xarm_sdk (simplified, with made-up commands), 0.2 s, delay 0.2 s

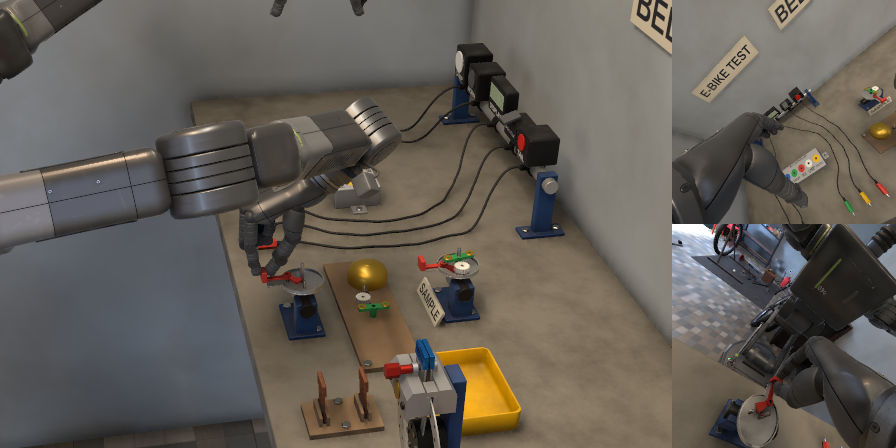R 447 -48 91, -17 -4 -98, -98 -5 18, 0, tips 15 36 124, 16 53 126, 6 45 65, -11 42 57, -22 41 52. L 556 238 338, 0 0 -100, -100 0 0, 96, tips 15 12 123, 21 -106 124, 4 -106 125, -13 -107 122, -28 -104 102. Base. Camera 339 -1277 884, 14 85 -51, 99 -15 2
right.set_servo_cartesian([447.3, -47.6, 90.8, 169.8, -1.5, -86.8])
right.set_gripper_position(0)
right.move_thumb(15.3, 35.8, 123.8)
right.move_index(16.3, 53.5, 125.5)
right.move_middle(6.2, 44.9, 64.7)
right.move_ring(-10.5, 42.3, 57.2)
right.move_little(-21.8, 41.1, 52.1)
left.set_servo_cartesian([556.0, 237.6, 338.1, 179.9, -0.1, -90.0])
left.set_gripper_position(850)
left.move_thumb(15.1, 12.0, 123.1)
left.move_index(21.1, -105.7, 124.2)
left.move_middle(4.0, -106.2, 125.3)
left.move_ring(-12.5, -106.9, 121.5)
left.move_little(-28.1, -104.4, 102.2)
base.move(0.0, 0.0, 0.0)

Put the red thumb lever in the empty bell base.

right.set_servo_cartesian([447.5, -48.2, 85.4, 169.8, -1.5, -86.8])
right.set_gripper_position(2)
right.move_thumb(15.6, 41.8, 122.0)
right.move_index(17.8, 46.1, 122.9)
right.move_middle(6.1, 44.9, 64.7)
right.move_ring(-10.7, 42.5, 56.9)
right.move_little(-21.3, 40.7, 52.4)
left.set_servo_cartesian([556.4, 237.8, 337.8, 179.9, 0.0, -90.0])
base.move(0.1, 0.0, 0.0)
